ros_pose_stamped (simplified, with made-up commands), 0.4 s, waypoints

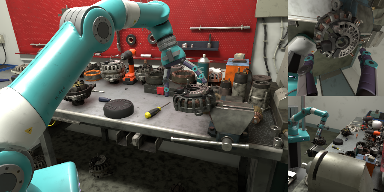R 528 189 198, 24 -36 -90, 76 -51 40, 106, tips 0 -62 123, 10 61 123, -10 61 123. Camera 202 -319 409, 33 87 -37, 93 -37 -5
pose: {position: {x: 0.5283, y: 0.1886, z: 0.1982}, orientation: {x: 0.869, y: 0.443, z: 0.023, w: 0.221}}
gripper: {position: 0.1059}
thumb: {thumb_x: 0.0000, thumb_y: -0.0616, thumb_z: 0.1230}
index: {index_x: 0.0097, index_y: 0.0610, index_z: 0.1235}
middle: {middle_x: -0.0097, middle_y: 0.0610, middle_z: 0.1235}

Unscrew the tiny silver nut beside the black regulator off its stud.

pose: {position: {x: 0.5283, y: 0.1888, z: 0.1979}, orientation: {x: 0.868, y: 0.443, z: 0.023, w: 0.221}}
gripper: {position: 0.0892}
thumb: {thumb_x: 0.0000, thumb_y: -0.0517, thumb_z: 0.1225}
index: {index_x: 0.0097, index_y: 0.0499, index_z: 0.1230}
middle: {middle_x: -0.0097, middle_y: 0.0499, middle_z: 0.1230}
